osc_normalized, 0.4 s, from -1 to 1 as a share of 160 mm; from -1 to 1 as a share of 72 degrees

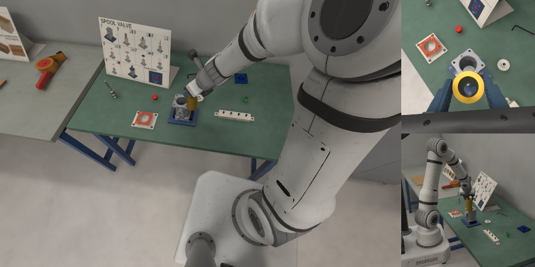R 426 336 253, 27 50 -82, 89 -46 1, 48. Camera -14 168 767, 45 13 -88, 28 -96 0

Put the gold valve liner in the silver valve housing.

[0.050, 0.102, -0.001, 0.000, 0.000, 0.000, 0.30]
